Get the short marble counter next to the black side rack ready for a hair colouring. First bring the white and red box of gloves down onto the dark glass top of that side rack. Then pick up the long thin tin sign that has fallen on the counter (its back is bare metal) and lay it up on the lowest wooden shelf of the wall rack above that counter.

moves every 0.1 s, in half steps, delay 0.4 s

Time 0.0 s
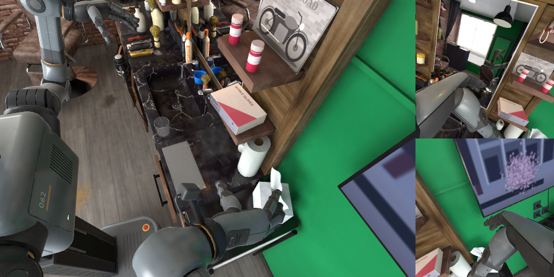C556 R524608288518559578597501477096t517487622i529606624m506607625r482607621e461634190 L435596412574554459448506415096t517513622i529394624m506393625r482393621e355655407

hold
Lt505497501i500496499m500499500
Lt529480503i501486493m500489498r500496499
Lt553446492i503471482m500471491r498483493
Lt551418471i504465473m500462483r497471484
Lt526420463i503474478m500466479r497470479
Lt503448471m500479482
Li501494492m500489488r498486486
Lt495491495
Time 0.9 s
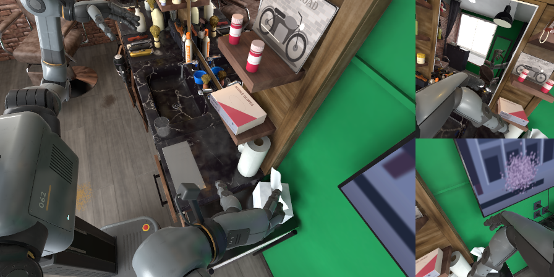C556 R524608288518559578597501477096t517487622i529606624m506607625r482607621e461634191 L435596412574554459448506415096t546494624i530383618m506381623r481387619e355655407

hold
hold
Re505514509
Re512534523
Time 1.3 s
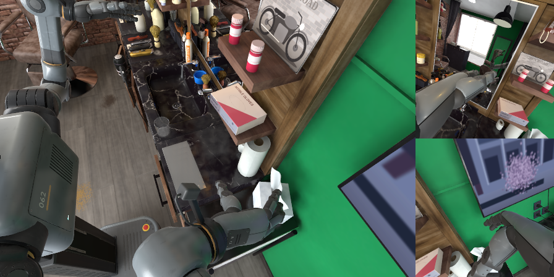C556 R524608288518559578597501477096t517487622i529606624m506607625r482607621e461634191 L435596412574554459448506415049t574417588i533357596m506346600r478357598e355655407

Re514544532
Re515546537
Rt500501500i500499500m500499500r500499500e515546541 Li500498497m500501501r500501501
R499512506504498500500t500506502i499494501m500493500r501493500e504546532 L512508497503502503500i500502502m500504505r501504505
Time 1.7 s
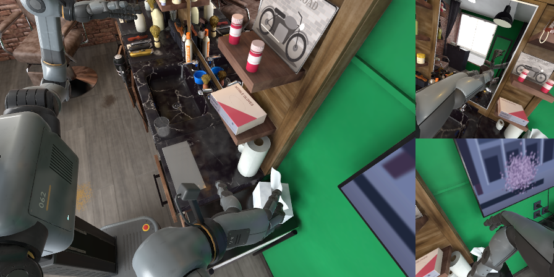C556 R524608288518560578597501477096t517487622i529606624m506607625r482607621e462635191 L435596412574554459448506415046t571413586i533357596m506344598r478352593e355655407

R502528516511492500500t500511502i499489501m500488500r501488500e488546519 L533518495508504506500m500505506
R506550527517488501500i499487501m500488500r501489500e468560513 L557532490515506511500m500505506r501505506
R507568534526486500500t500506500i499494500m500495500r500495500e453576517 L577548488521508516500i500499499m500505505r501505505
R506576535531486498500t500503500i500496500m500495500r500495500e437586521 L586560487526508516500i500499498m500505505r501505505
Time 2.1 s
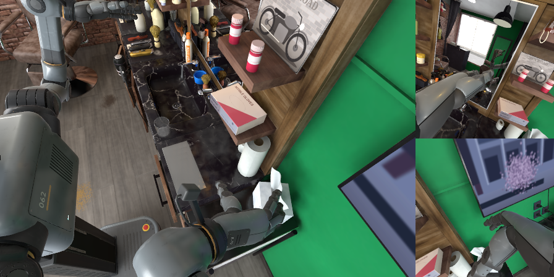C556 R524608288518559578597501478096t517488622i529606624m506607625r482607621e465645199 L435596412574554459448506415046t571413586i533357596m506344598r478353593e355655407

R504574530535488500500t500503500e429584524 L585566489527508514500m500505505r501505505
R499570522537494501500t500501500i500499500m500499500e420578524 L580572491526508511500i500500499m500506506r501506506
R498572514537500501500t500512501i500493501m500498500 L575576493527506509500m500506505r501506505
R496572509537504501500t500501500i500499500m500499500 L570578493528504510500i500498498m500505504r501505504
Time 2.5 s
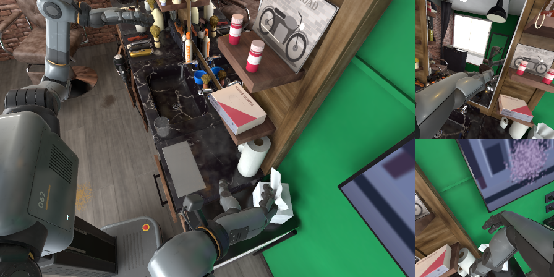C556 R525618294511549587599503486079t517498624i528592625m506595625r483595621e459658203 L446603410567563462443511418041t571413586i533361601m506350605r478358600e356653408

R496572505536508502500t500506500i500496500m500497500 L568582494527504507500i500498498m500505504r501505504
R495576502535512504500t500495499i500503499m500499500 L565586495527504507500m500508506r501509506
R492580503533514505500t500498499 L563590496527502507500m500509506r501509506
R486580507531516509500m500501500e417528536 L567582496530502506500m500509506r501511506e528488516
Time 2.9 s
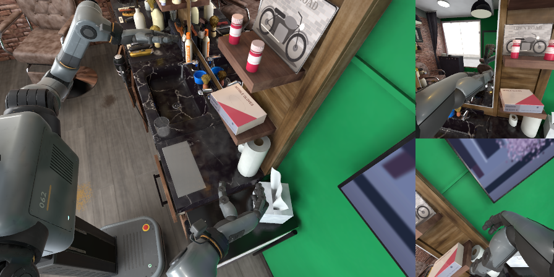C556 R525633300506524597600505492073t517502624i528590625m506592625r483591621e443675209 L464619408559576472437521425036t571413586i533363603m506357612r479365607e357651410

R479580513531516513500i500501500e421522536 L571568496531504509500m500511505r501511506e548480525
R472580520530516515500e428514530 L567550496527504509500m500511505r501511505
R466576529530514517500e435508529 L554534497521502507500m500511504r501512504
R456570536528512521500e423510556 L532516496514502504500i501495494m500513505r501511503
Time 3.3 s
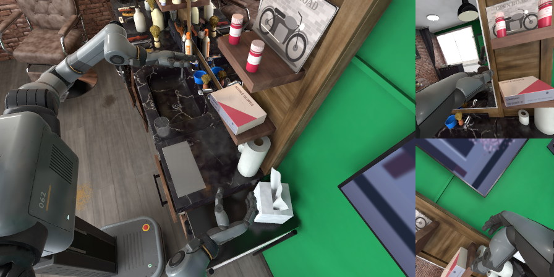C556 R524649301514498599599510486070t517503624i527590625m506590625r483591621e423684215 L478638407553584487433532433032t571413586i533362602m506366618r480375613e359648412

R447560542525510522500e403508598 L512504498i500496496m500503501r500502501
R443536547525508522500e408496597 Lt498499499i500500499m500509503r501508503
R444516550526504524500e432488562 Lt498498499i499505505m500514503r501514503
R452500545526502524500e477492499 Lt497497499i499509508m500518504r502518503
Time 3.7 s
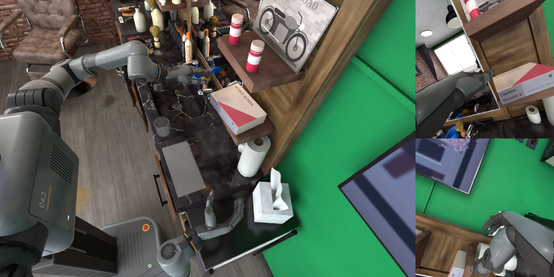C556 R519665305526478594595525479072t517503623i528591625m506591625r483591621e407688222 L492650406547588503429540442026t571413586i533362602m506379624r482388620e369643417

R462486538526500524500e536502426 Lt495497498i499511509m500518503r501515501
R471474527526498526500e566504407 L504498495t497498499i499511508m500517501r501514500
R479466517526498526500e566502433 Lt498499499i499512508m500515500r501513500
R486462518523498527500e565500456 Lt506504502i498522510m500482497r498482498
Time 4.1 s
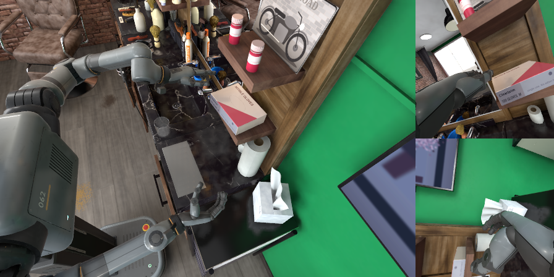C556 R507673315537465586587545481072t517503623i528591625m506591625r483591621e389687241 L493650407547588505429541443019t569412586i533362601m506390628r483399623e371643418

R494456519520500528500e571498467 Li498520508
R508456517520500530500e581498478
R522458514519500532500e590496489
R538464514514500534500e604490497 Li500502501
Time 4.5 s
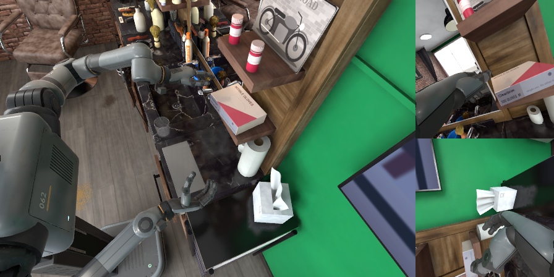C556 R501668321544456578577564492072t517503623i528591625m506591625r483591621e399688226 L494650406547588505429541443000t566409584i531375612m506413630r484418624e371643418

R549468519508500536500e611486511
R558474527504502537500e606486533
R563476536501502538500e613476542
R564478543498502536500e611466550
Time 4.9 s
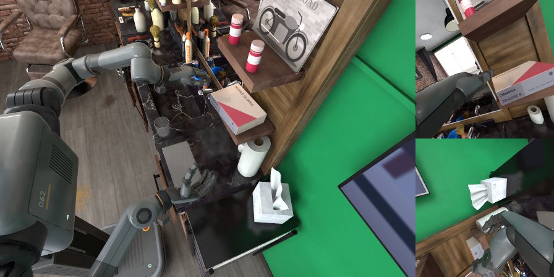C556 R502658324554456572560580504072t517503623i528591625m506591625r483591621e416687221 L493650407547588504429541443004t572413586i529394620m506390628r482396622e371643418

R561478546495502537500e596464565
R551474548493500536500e580464576
R537470551491498535500e568460579
R522472544494496530500
